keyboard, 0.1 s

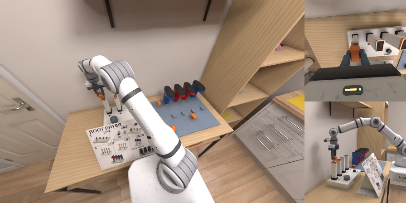R -382 525 562, 0 100 0, 95 0 30, 29. Base. Head -17 47. Camera 792, 0 73 68, 100 0 0

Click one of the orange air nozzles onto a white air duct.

> f5 x13
